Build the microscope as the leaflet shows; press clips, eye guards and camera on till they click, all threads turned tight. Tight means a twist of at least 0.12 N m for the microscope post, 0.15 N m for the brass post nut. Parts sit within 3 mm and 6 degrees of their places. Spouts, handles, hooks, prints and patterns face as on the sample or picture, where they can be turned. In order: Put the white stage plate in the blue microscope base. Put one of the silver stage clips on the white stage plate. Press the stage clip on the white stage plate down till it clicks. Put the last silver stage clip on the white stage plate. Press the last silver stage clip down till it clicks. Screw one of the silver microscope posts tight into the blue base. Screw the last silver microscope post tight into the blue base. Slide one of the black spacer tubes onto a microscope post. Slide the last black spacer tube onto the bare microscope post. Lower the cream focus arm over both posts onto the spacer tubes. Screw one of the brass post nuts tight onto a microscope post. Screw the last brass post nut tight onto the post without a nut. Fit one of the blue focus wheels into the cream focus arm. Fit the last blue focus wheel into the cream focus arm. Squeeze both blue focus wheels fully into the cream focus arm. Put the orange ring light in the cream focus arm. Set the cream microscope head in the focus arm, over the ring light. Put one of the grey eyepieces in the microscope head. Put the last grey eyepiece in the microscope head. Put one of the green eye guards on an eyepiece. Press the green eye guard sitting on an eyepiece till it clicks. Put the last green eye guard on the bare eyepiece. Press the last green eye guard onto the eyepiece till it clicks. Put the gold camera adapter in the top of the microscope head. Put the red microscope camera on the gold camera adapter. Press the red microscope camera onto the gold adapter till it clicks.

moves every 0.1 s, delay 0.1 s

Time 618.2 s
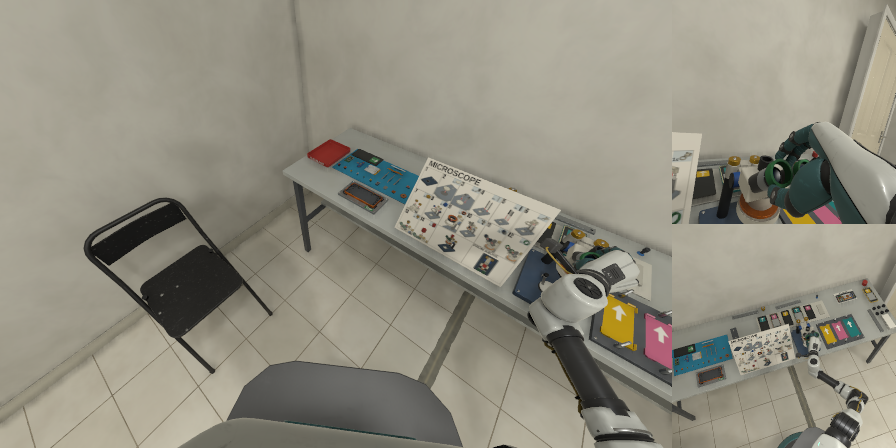C549 R658629331548568555579439506030t515524624i524569625m506569625r490543556l478541551e600613225

R500497499
hold
hold
hold
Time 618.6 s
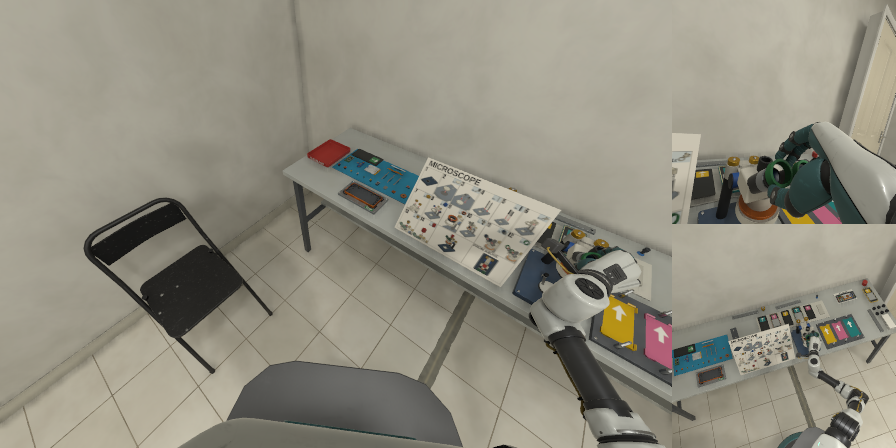C549 R658628331548568555579439506030t515524624i524569625m506569625r490543556l478541551e600613224

Rt500512498i499493499m501493498r500501499
R498500501
R498501501501500499500
R499502502
R501502503
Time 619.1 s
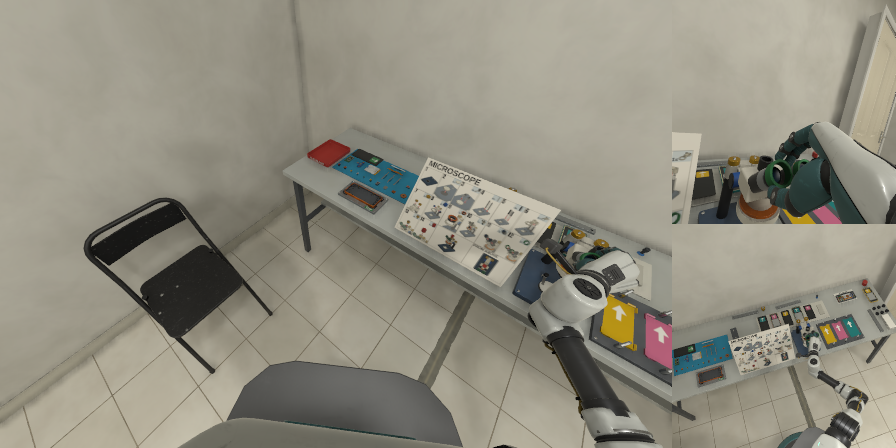C549 R658629331549567555579438505030t515523625i524568626m507568625r490543556l478541551e600613225

R501502503
R501501502
R500500502
R500500502
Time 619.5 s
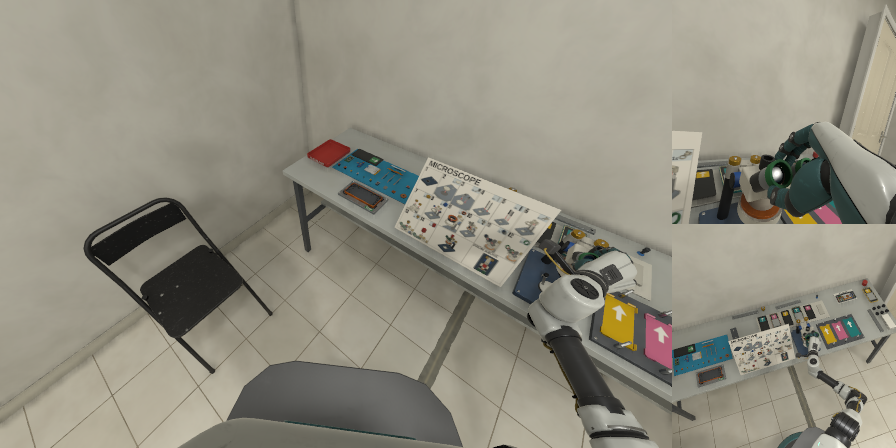C549 R659630332549567556579438505030t515523625i524568626m507568625r490543556l478541551e599614226

R500501502
R500501502
R501501502
R501502502
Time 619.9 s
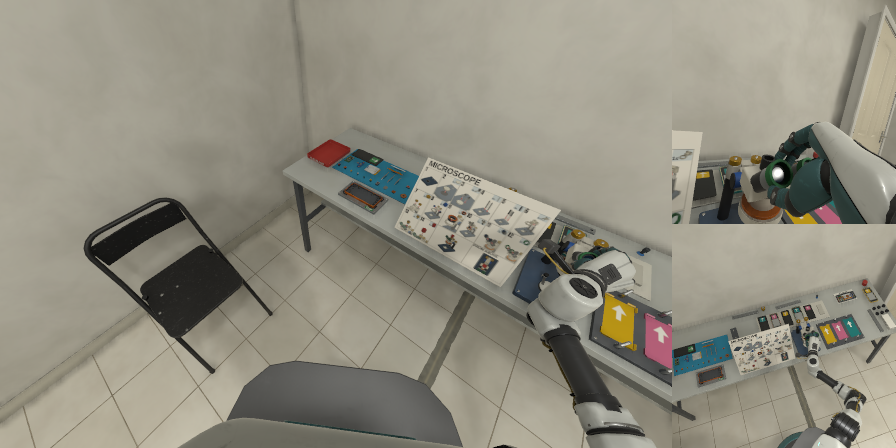C549 R659631333549567556579438505030t515523625i524568626m507568625r490543556l478541551e599615227

R499499500
hold
Rt502513497i499494498m499494498
hold
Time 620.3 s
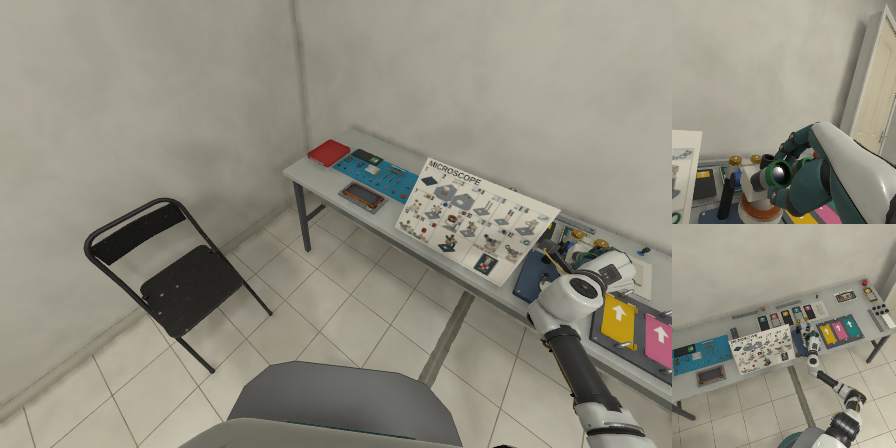C549 R659631333549567555579439505030t515523625i524568626m507568625r490543556l478541551e598614226

hold
hold
Rt500507499i499497499m500497499
Rt499500500i500499500m501500500
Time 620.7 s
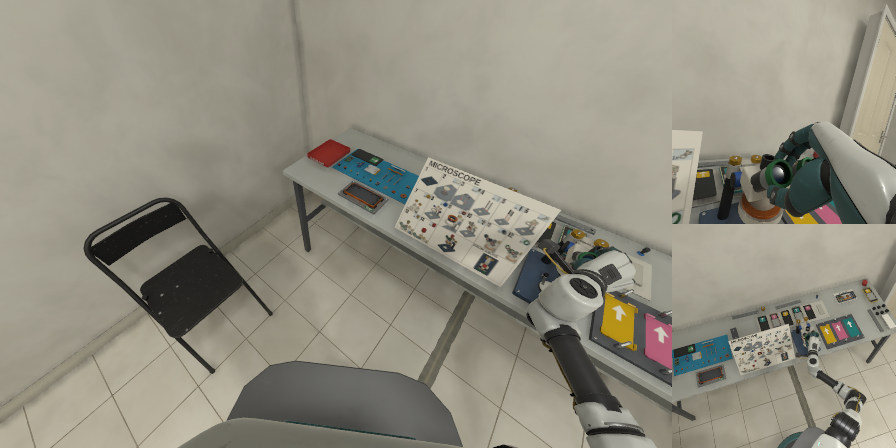C549 R659631333549567555579438505030t516523625i524568625m506568625r490543556l478541551e598615227

Rt500498500i500502500m500502500
Rt500496500i500504500m500504500
hold
Rt500498500m500503500r500500501
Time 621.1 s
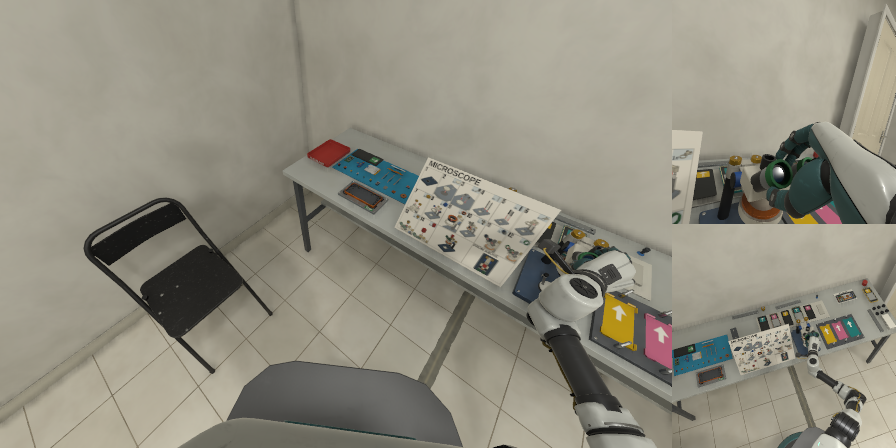C549 R659631333549567555579438505036t515520625i524571625m506571626r490543556l478541551e598615226

Rt500501500r500498504l501499504
Rr500499503l500499503
R498497499r500498506l501498506
R496495497r500500504l500499503
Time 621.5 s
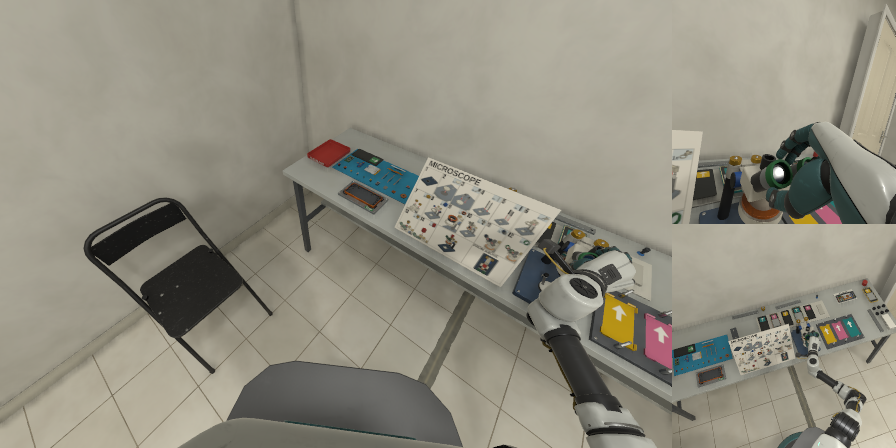C549 R659631333549567556579439505038t516520625i524573625m506573626r490542560l478540554e599614226

R495493495r500500504l500500503
R494491494r500500502l500500502
R494491495r500500502
hold
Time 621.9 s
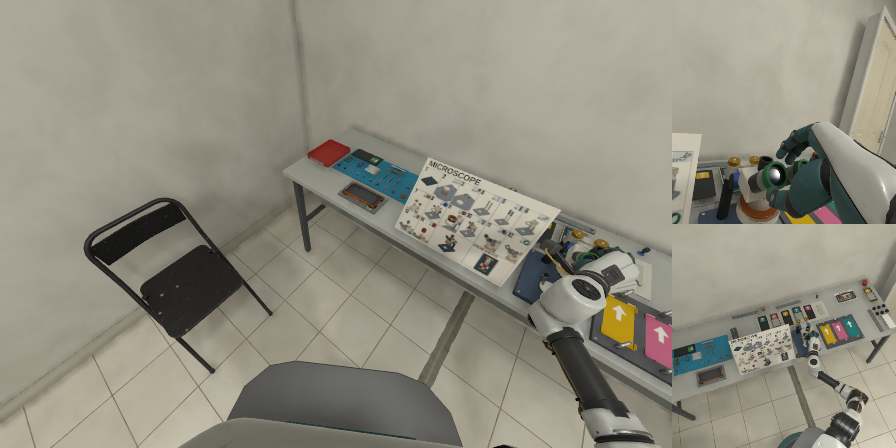C549 R658629331549567556579438505038t516520625i524573625m506573626r490541564l478539558e600613224

R498497499r500499501l501500501
Rr500499501l501500501
hold
Rr500499501
hold
Rt499513500i500488500m500487500
hold
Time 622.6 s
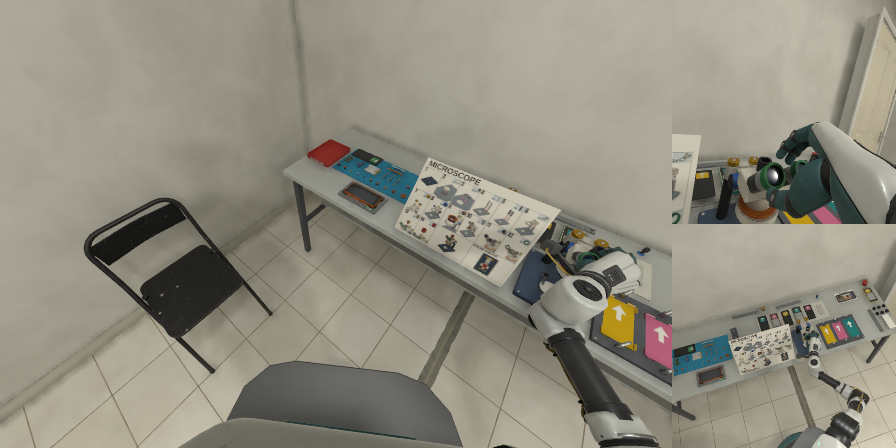C549 R657628330549567555579438505034t515522625i524571625m506571626r490540566l479539559e600613223

R499498500500500501500t500512500i500489500m500488500
Rt501514496i499494498m500494497r500500499
R499498500499499501500t500502500i500498500m500498500r500501500
Rt500499500
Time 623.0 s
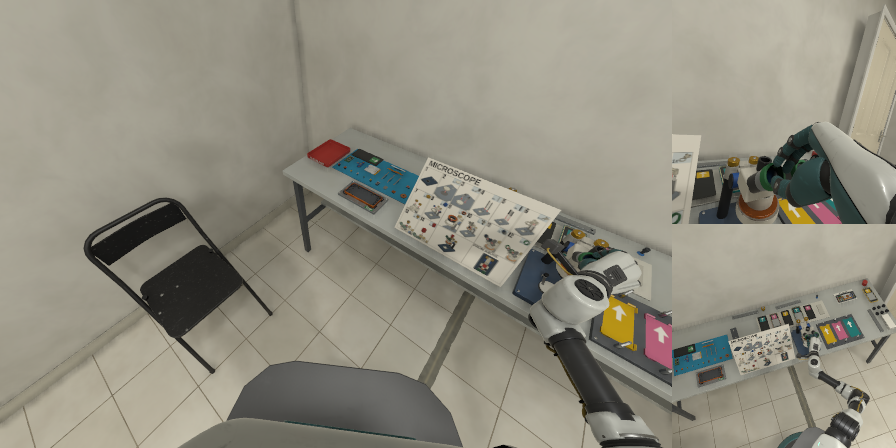C549 R657628330548568555579439506005t515538623i523559624m506559624r490540566l479539559e601612223

Rm500501501r500500501
R498499500500500501500
hold
R500500501
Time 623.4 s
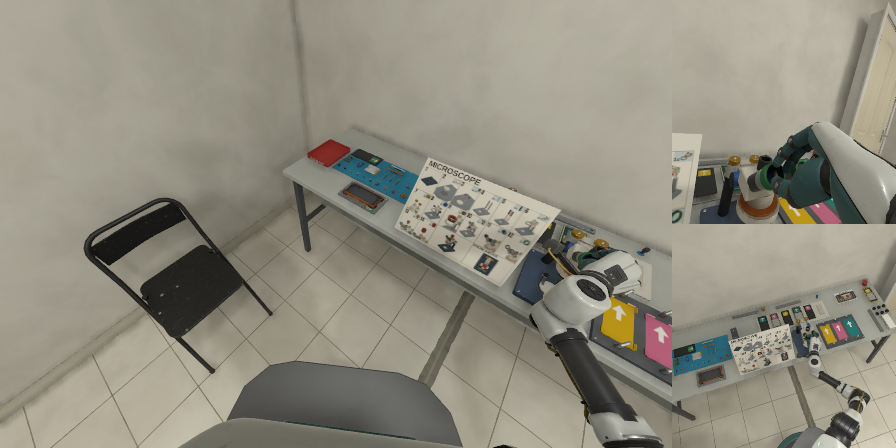C549 R657628330547569555580440506010t515534624i524560625m506559625r490540566l479539559e601612223

R501502502
R502503503
R501503503
R502503503
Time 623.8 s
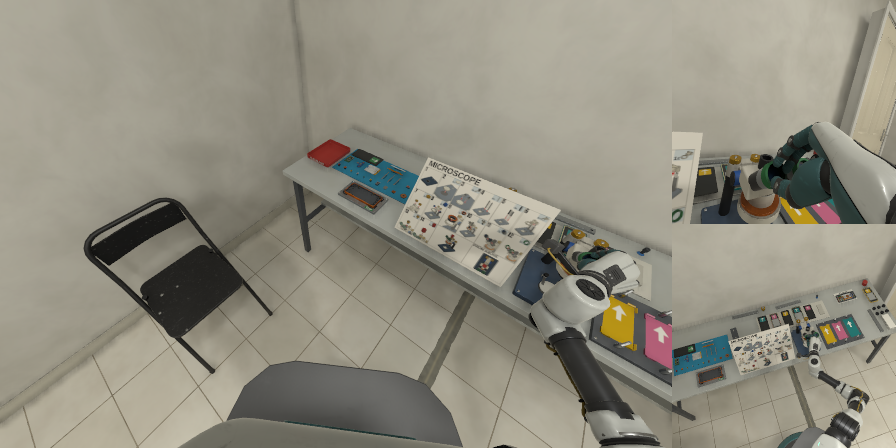C549 R658629331547569556580440506010t515534624i524559625m506559625r490540566l479539559e601613224

R503505503
R504506504
R505507504
R506509505t499501500
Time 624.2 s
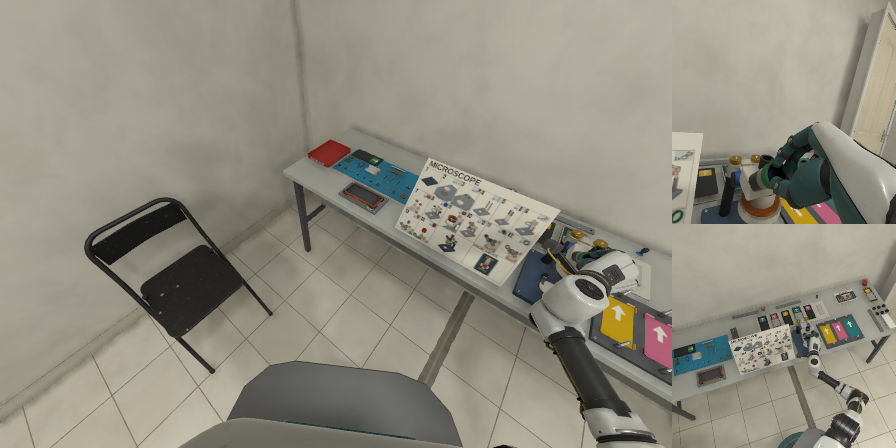C549 R659629332547568556580440506010t515534624i524559625m506559625r490540566l479539559e601613226

R506510505
R507512506
R508513506i499500500m501501501
hold
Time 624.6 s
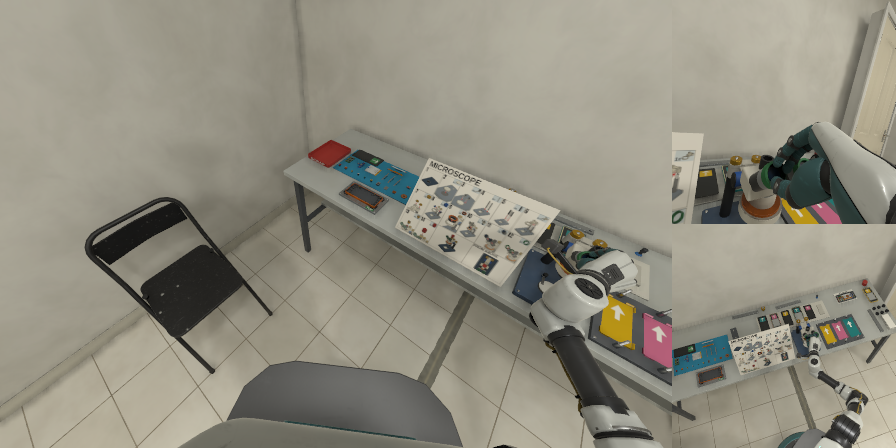C549 R660629333547568556579440506010t515534624i524559625m506559625r490540566l479539559e602614228

Rm501501502
hold
hold
R506509504m500501502
R503505502t498501500
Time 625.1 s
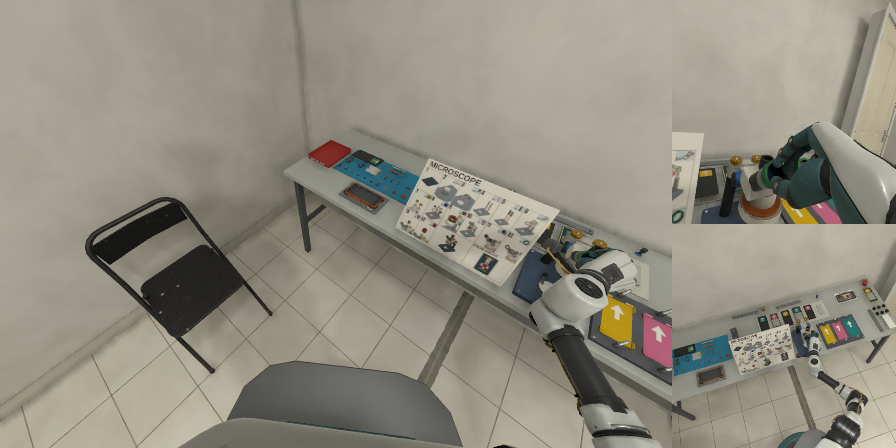C549 R660629333547568556580440506010t516534624i523559625m507559625r490540566l479539559e602614228

R501502500i501500500
R499498499
R497496497m499501502
R495494496t498502500
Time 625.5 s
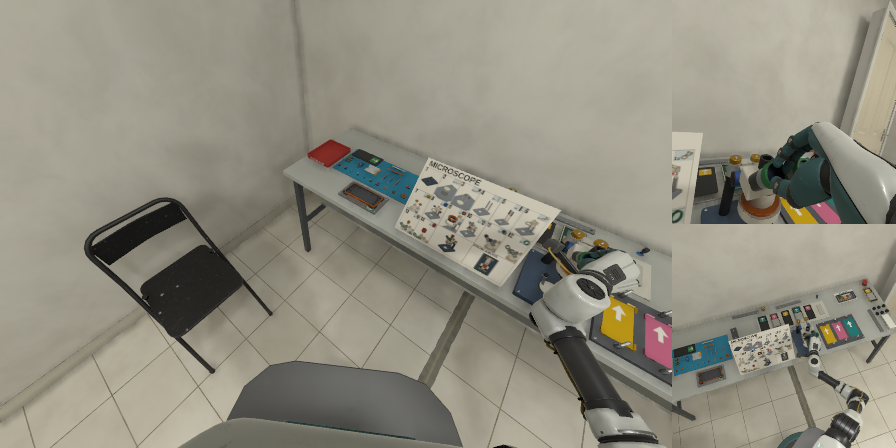C549 R658629331547569555580441506009t515535624i524559625m506559626r490540566l479539559e601612224

R495494497t499500500
Rt501500500m500500499
R497497499t501499500
hold
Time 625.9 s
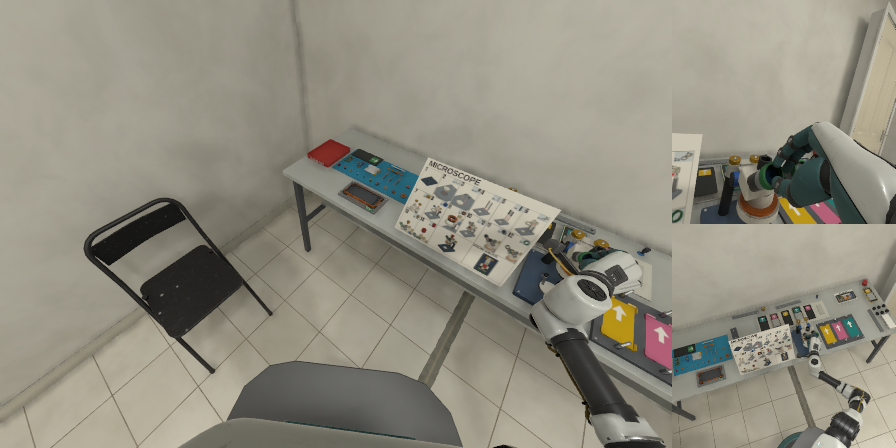C549 R657628330547569555580440506009t515535624i524559625m506560626r490540566l479539559e601612223

hold
R496490493
R494481485500502500500
R502476478500509500500
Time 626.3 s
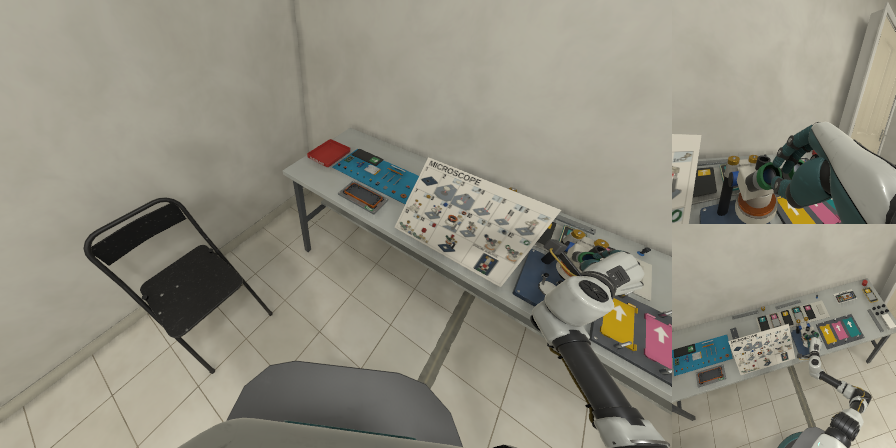C549 R656625327547569555580440506010t515534624i524559625m506560626r490540566l479539559e604608219

R513478476500516500500
R522480475500520500500
R525480476499521500500
R526480476499522500500
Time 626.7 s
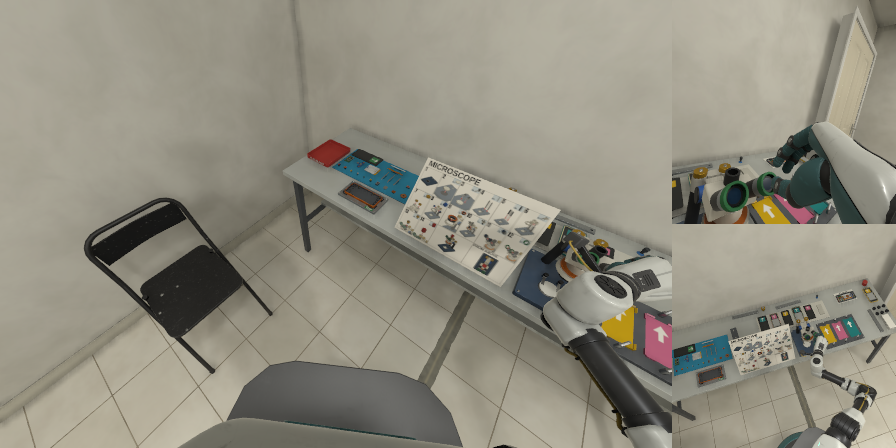C549 R663617317558569543579441487010t515534624i524559625m506560626r490540566l479539559e609602220

R526480476499522500500
R524482477500521499500
R522483479500519499500
R516486484500515500500
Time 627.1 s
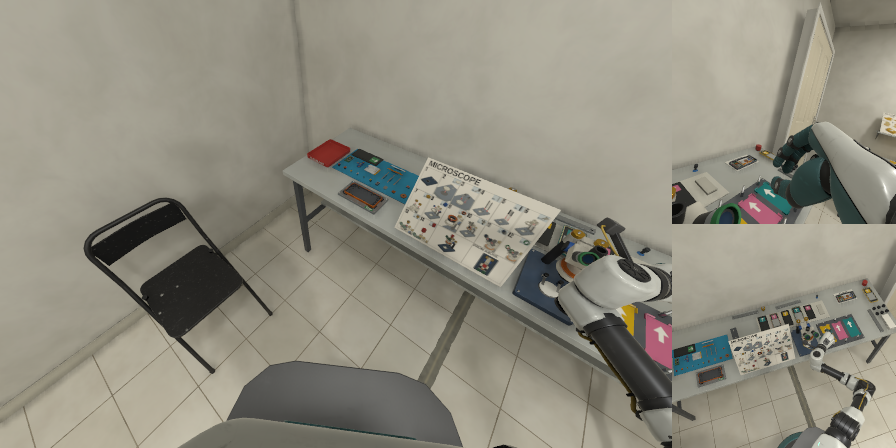C549 R672611309567569528574440469010t515534624i524559625m506560626r490540566l479539559e611600223

R512489488500511500500
R506493493
hold
hold
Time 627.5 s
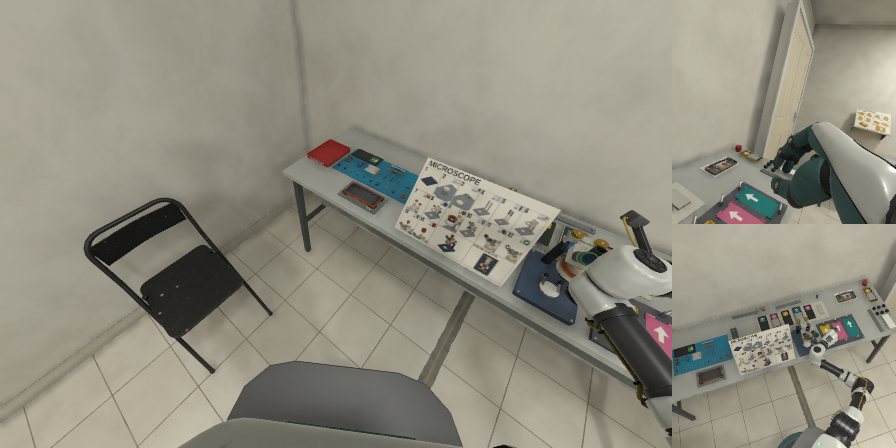C549 R677608304570569519570440460010t515534624i524559625m506560626r490540566l479539559e613599226

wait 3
R498499501
hold
hold
R499498501
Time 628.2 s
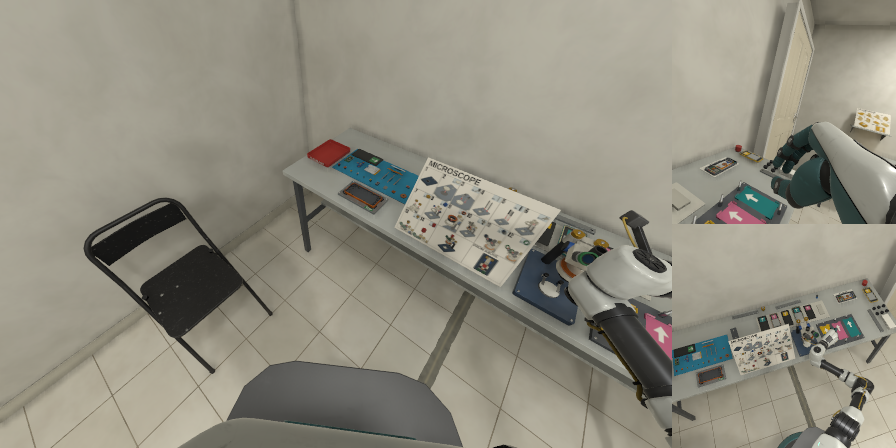C549 R676608304570569519570441460010t515534624i524559625m506560626r490540566l479539559e612599226

hold
hold
hold
B500497503
B501493508
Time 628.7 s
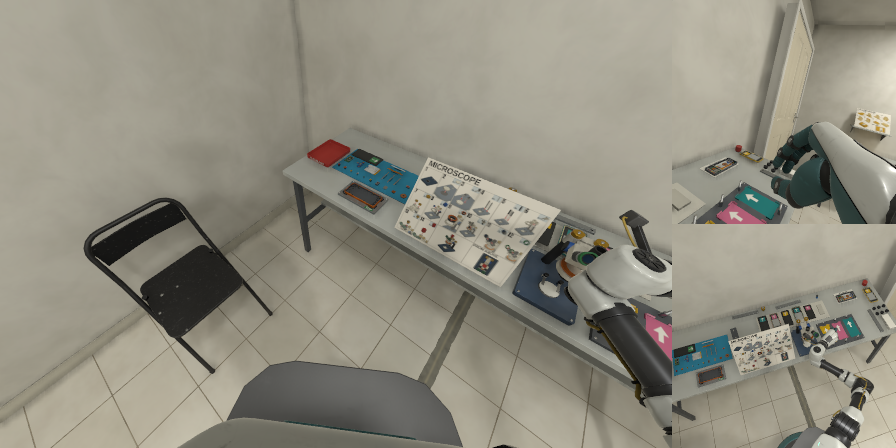C549 R677608304570569519570440460010t515534624i524559625m506560626r490540566l479539559e613599227

B502488513
B504482519
B505477524
B506472530
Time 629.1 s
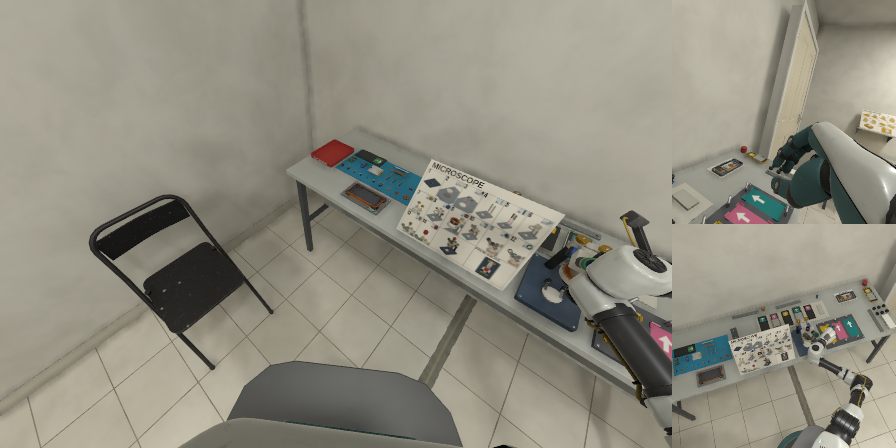C549 R677608304570569519570440460010t515534624i524559625m506560626r490540566l479539559e615599228

B506468535
B507463540
B508459544
B510457547
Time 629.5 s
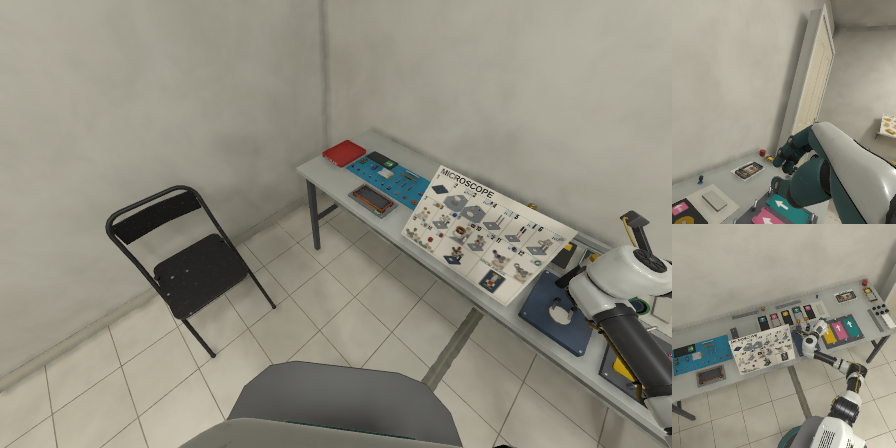C549 R677608304570569519570440460010t515534624i524559625m506560626r490540566l479539559e615599228

B511453551
B511450554
B511448557
B512447558
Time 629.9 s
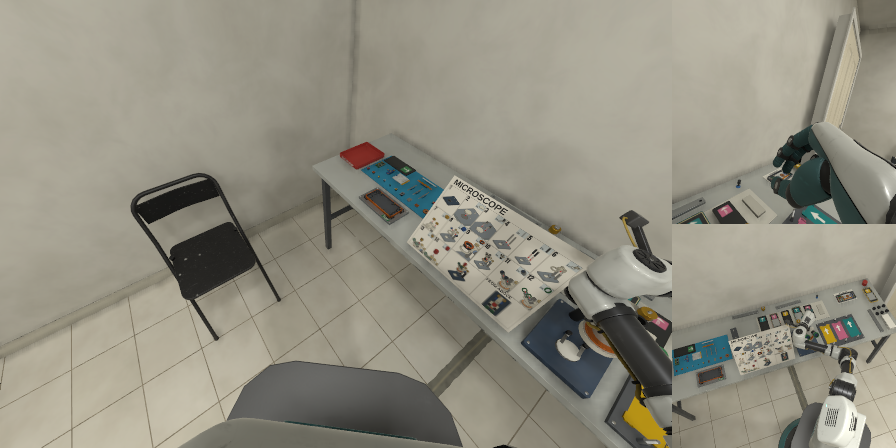C549 R677608304570569519569440460010t515534624i524559625m506560626r490540566l479539559e613599227

B513445560
B513444561
B513443562
B513444561
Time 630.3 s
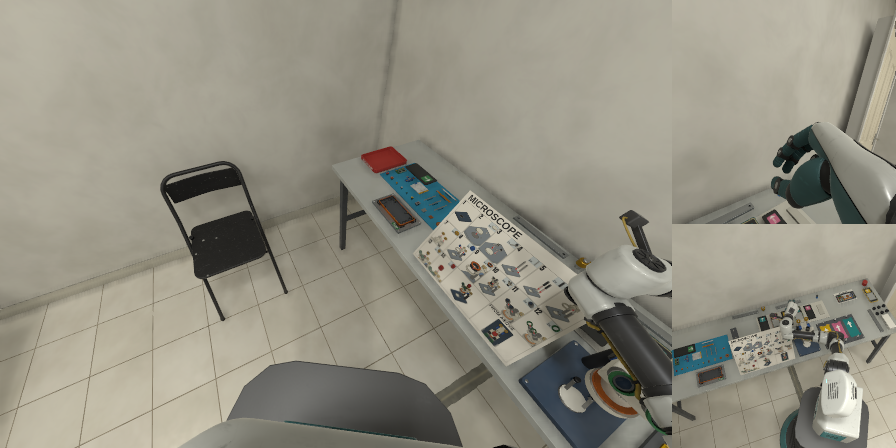C549 R677608304570569519570440460010t515534624i524559625m506560626r490540566l479539559e613599227

B513445560
B512446559
B512447558
B511450555
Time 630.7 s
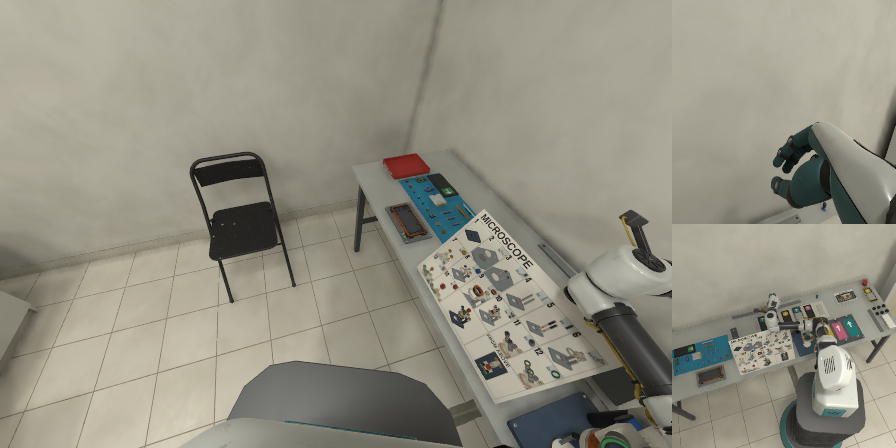C549 R676608304570569519570440460010t515534624i524559625m506560626r490540566l479539559e615599229

B510452552
B509455548
B509459544
B508463540
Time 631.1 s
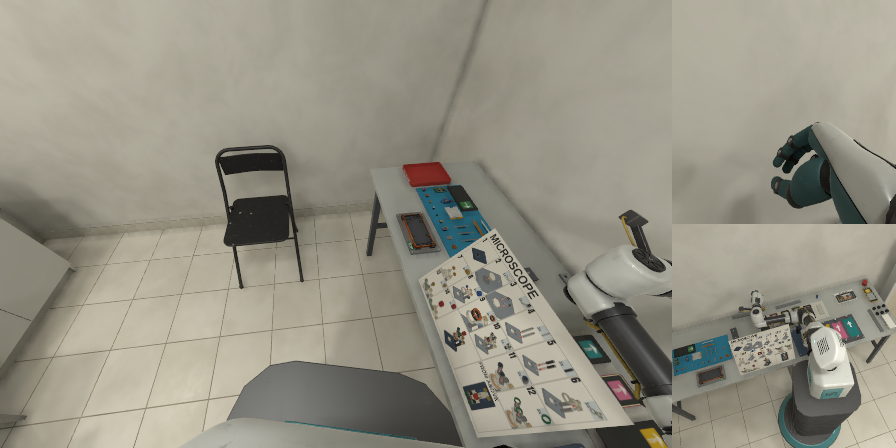C549 R676608304570569519570440460010t515534624i524559625m506560626r490540566l479539559e614599229

B507468536
B506471531
B505476526
B503481520
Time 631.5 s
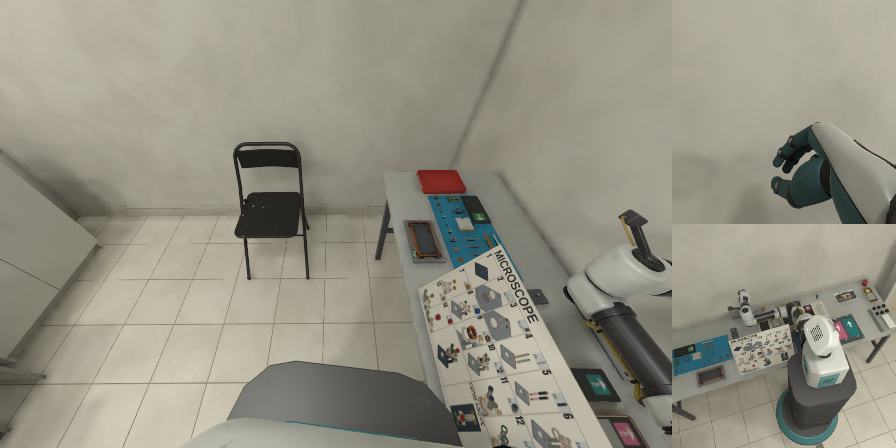C549 R676608304570569519570440460010t515534624i524559625m506560626r490540566l479539559e613599227

B502487515
B502492509
hold
hold
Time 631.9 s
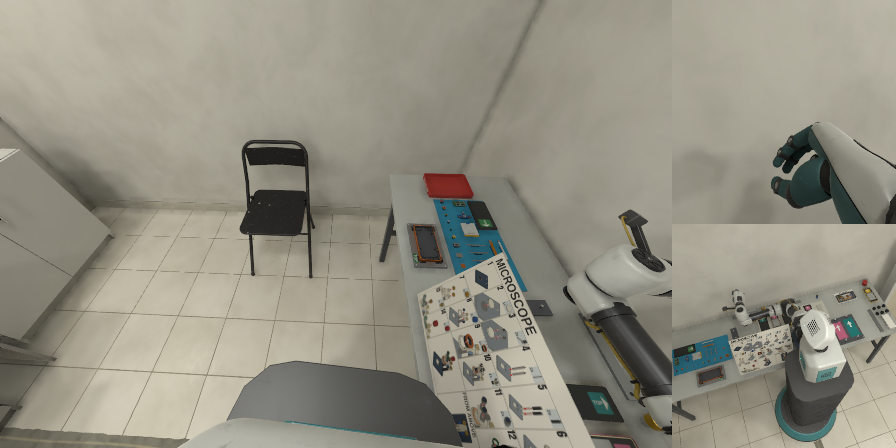C549 R676608304570569519570441460010t515534624i524559625m506560626r490540566l479539559e611599226

hold
hold
hold
hold
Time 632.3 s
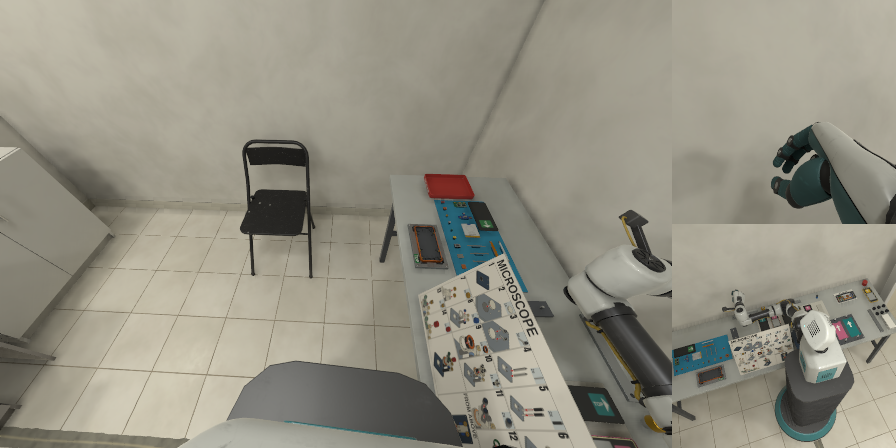C549 R677608304570569519570440460010t515534624i524559625m506560626r490540566l479539559e613599226

hold
hold
R499500499t500499500i500501500m500501500
R501509492501502503500t500487500i500513500m500513500
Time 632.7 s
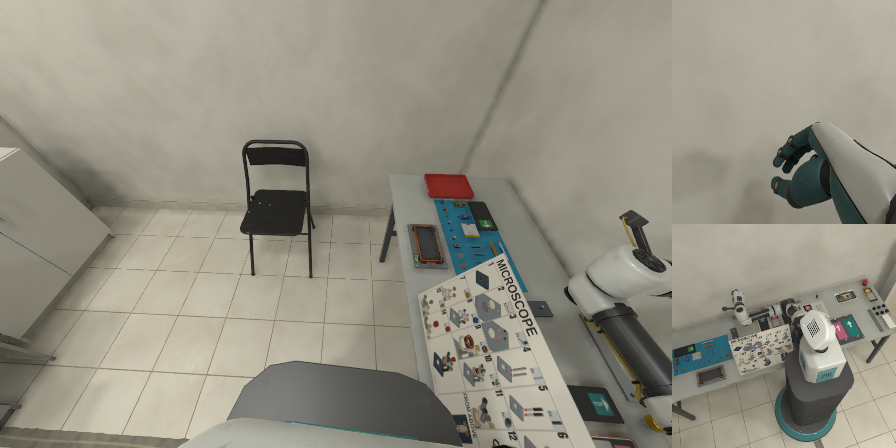C549 R677608304570569519570440460010t515534624i524559625m506560626r490540566l479539559e612599226

R504520484503504506500t500482500i500519500m500518500
R507531475504506509500
R509538470505507511500
R509541467505507512500
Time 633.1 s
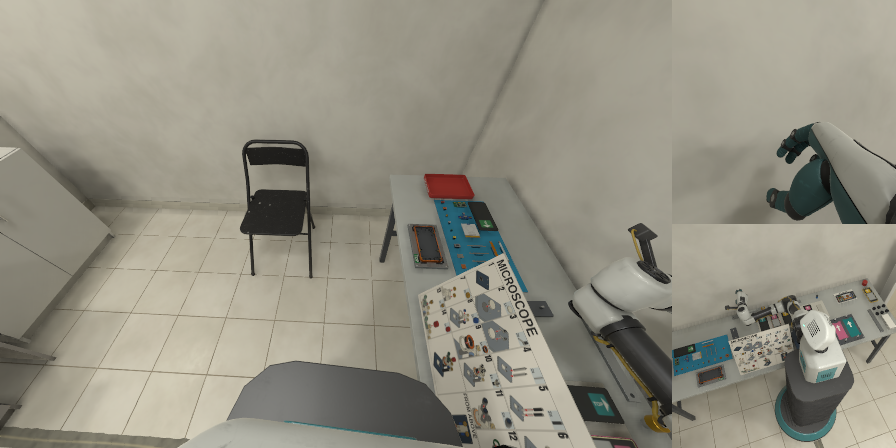C549 R679620296564575518572450453045t515517624i524577625m506577626r490540566l479539559e616593220

R509541467505507512500
R508541467505508512500
R509541467505508512500
R509540468505508512500
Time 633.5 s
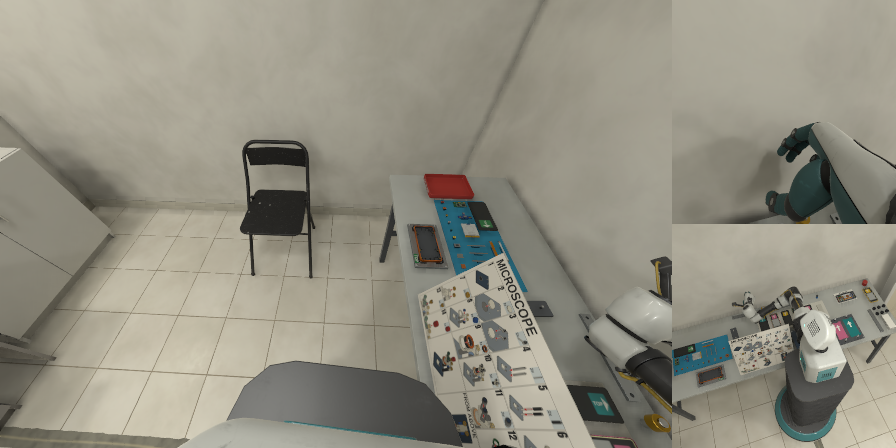C549 R683637284553583518574465442047t515516624i524578625m506578626r490540566l479539559e620582215

R509541467504507512500
R509541467504507512500
R509541467505507512500
R509541467505508512500
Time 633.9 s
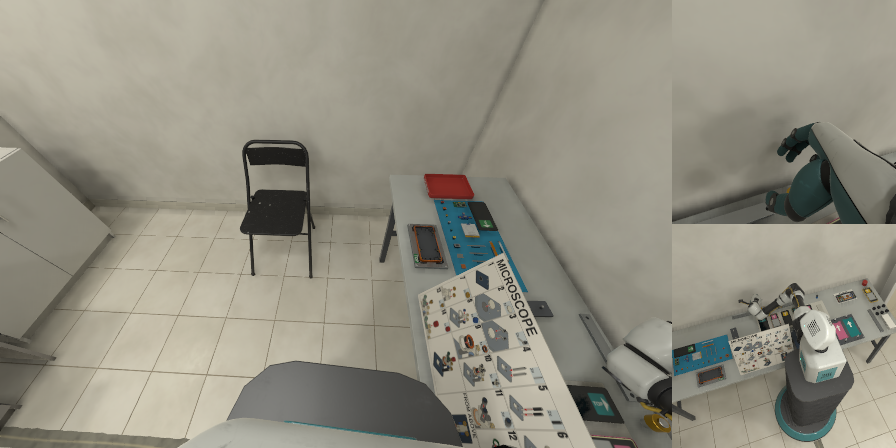C549 R686654271541589519572481434047t515516624i524578625m506578626r490540566l479539559e620580211

R509540468505508512500
R508538470504507511500
R507533473504505510500
R505525479503504507500
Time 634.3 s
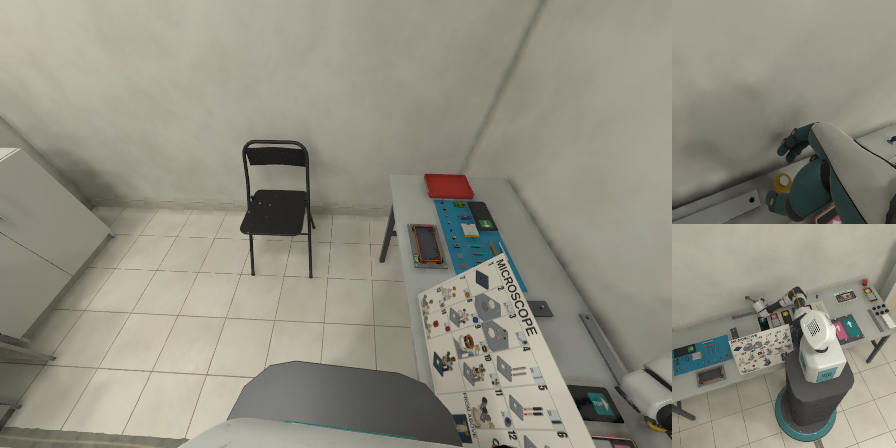C549 R689668261531593521568494427047t515516624i524578625m506578626r490540566l479539559e617585210

R504516485502503505500
R501508493501502503500
hold
hold
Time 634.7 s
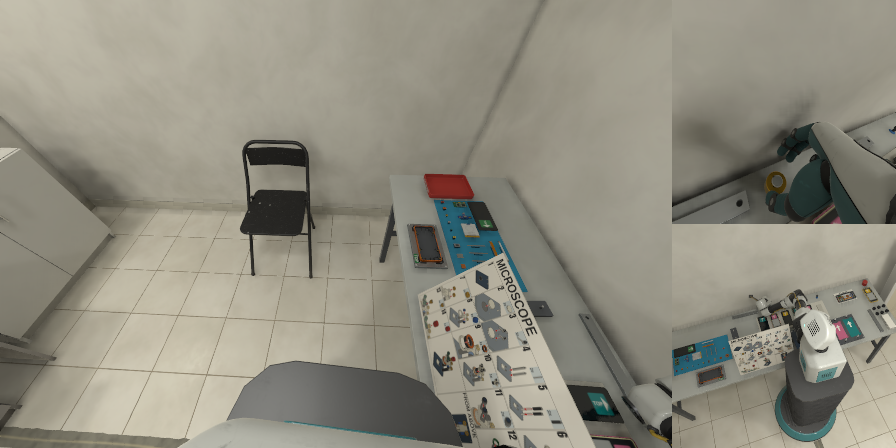C549 R691674256525594523566501424047t515516624i524578625m506578626r490540566l479539559e615590209

hold
R499498500
hold
R499502499
R498509498500501499500
R498517498
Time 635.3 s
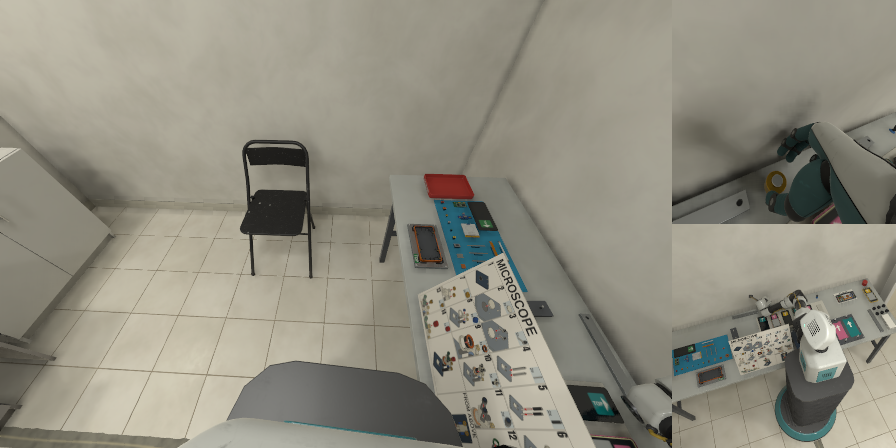C549 R691675255526594523566500424047t515516624i524578625m506578626r490540566l479539559e615591209

R498520499
R498519500
R498516500
R498512501
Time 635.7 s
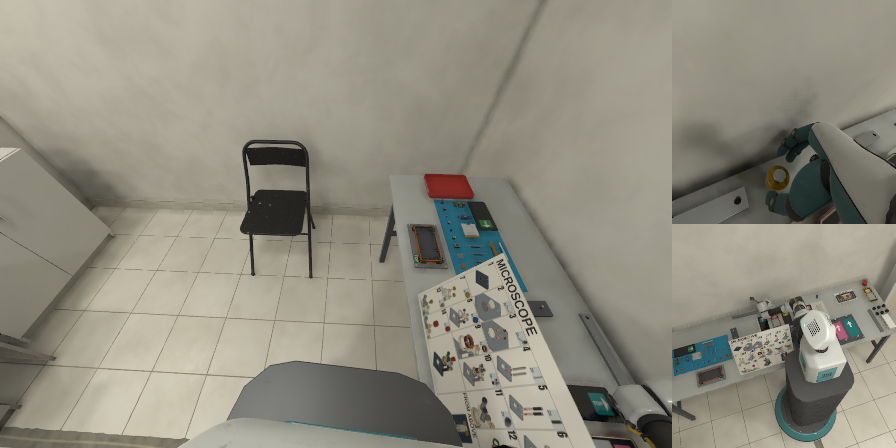C549 R691682255526594522565500424047t515516624i524578625m506578626r490540566l479539559e609600212

hold
hold
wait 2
R499498500
Rt500506500i500495500m500494500
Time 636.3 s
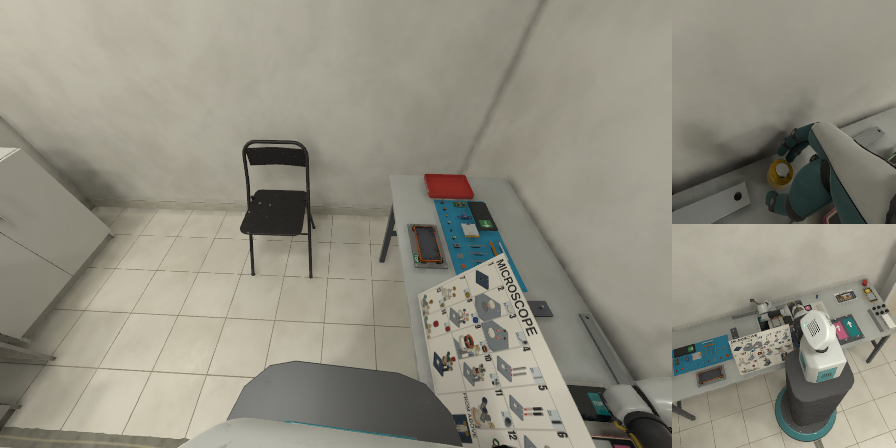C549 R690686255526594522565500424047t515516624i524578625m506578626r490540566l479539559e607604215

hold
Ri500495500m500494500
Rt500504500i500495500m500494500
Rt500504500i500495500m500494500
